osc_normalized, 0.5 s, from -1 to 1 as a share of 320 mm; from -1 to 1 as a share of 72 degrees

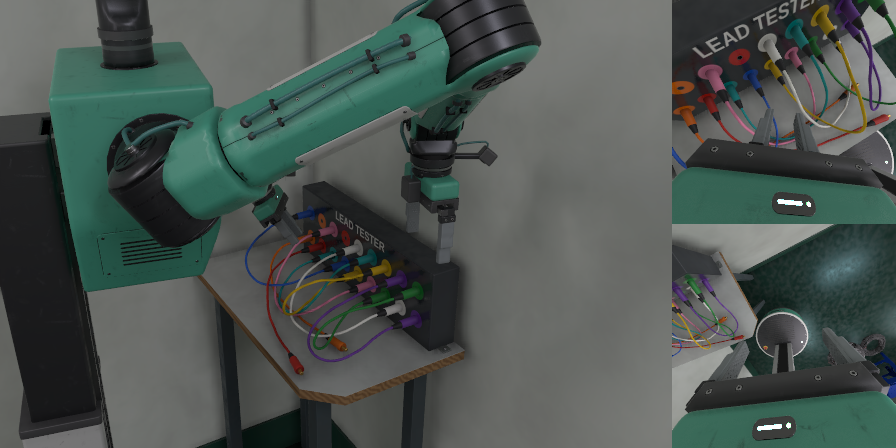R 489 -108 1220, 0 0 -100, 0 -100 0, 110. L 405 445 985, 54 -18 -83, -44 -89 -9, 30. Base. Camera 21 -1059 1738, 28 86 -42, 95 -31 0

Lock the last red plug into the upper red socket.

[0.000, 0.000, 0.000, 0.000, 0.000, 0.000, -1.00, -0.129, -0.414, -0.031, 0.040, 0.036, -0.330, 0.45, 0.000, 0.000, 0.000]
